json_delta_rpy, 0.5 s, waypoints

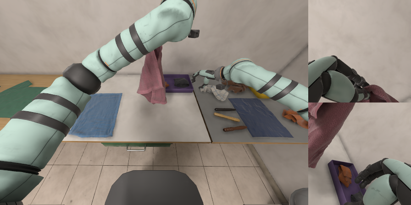R 552 -236 1084, 21 15 -97, 78 57 26, 37, tips 13 14 104, 18 64 105, 3 64 105. L 560 -11 1300, 53 15 -84, -80 -23 -55, 0, tips 11 -32 105, 18 -44 106, 3 -45 106. Base. Head 0 45. Camera 106 -2 1439, 66 0 -75, 0 -100 0

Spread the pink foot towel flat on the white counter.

{"right": {"position": {"x": 0.0, "y": 0.1, "z": 0.0}, "rotation": {"roll": -0.1, "pitch": 0.0, "yaw": 0.0}, "grip": 0.47, "thumb": {"thumb_x": -0.1, "thumb_y": 0.1, "thumb_z": 0.0}, "index": {"index_x": -0.7, "index_y": 0.5, "index_z": 0.3}}, "left": {"position": {"x": 11.7, "y": 13.0, "z": -32.2}, "rotation": {"roll": 0.1, "pitch": -0.8, "yaw": 0.0}, "thumb": {"thumb_x": 8.1, "thumb_y": -41.5, "thumb_z": -27.2}, "index": {"index_x": -3.0, "index_y": 28.9, "index_z": -17.2}, "middle": {"middle_x": 1.4, "middle_y": 14.9, "middle_z": -9.1}}, "base": {"forward": -0.1, "left": -0.1, "turn_left": 0.0}, "head": {"pan": -0.1, "tilt": 0.0}}
